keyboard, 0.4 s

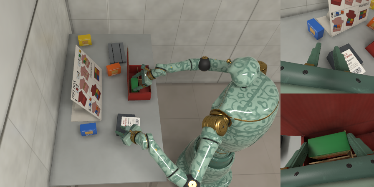R 41 1401 1037, -76 65 -5, -6 0 100, 95. L -40 1308 643, -66 53 53, 63 0 78, 31. Base. Camera 2352, 5 83 56, 100 -5 0

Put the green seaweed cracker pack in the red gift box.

R> d1 f10 j1 x5
